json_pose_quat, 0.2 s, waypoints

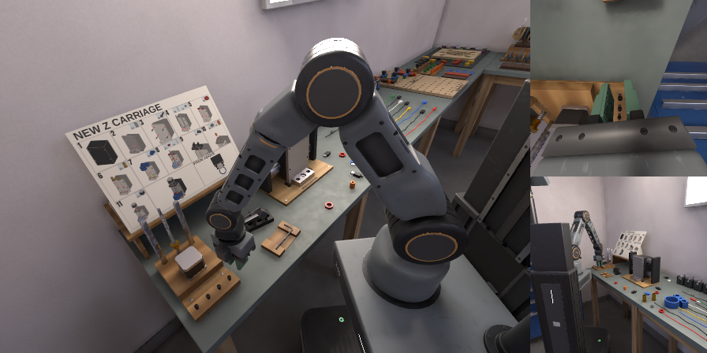R 433 -100 66, 1 -1 -100, -80 59 -1, 20. Base. Camera 337 301 637, 0 -80 -61, -100 6 -8
{"arm": {"position": [0.433, -0.100, 0.066], "rotation": [0.001, 0.450, -0.893, 0.007], "gripper": 0.020}, "base": [0.000, 0.000, 0.000]}

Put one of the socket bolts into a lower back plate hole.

{"arm": {"position": [0.458, -0.075, 0.058], "rotation": [-0.002, 0.450, -0.893, 0.004]}, "base": [0.000, 0.000, -0.001]}
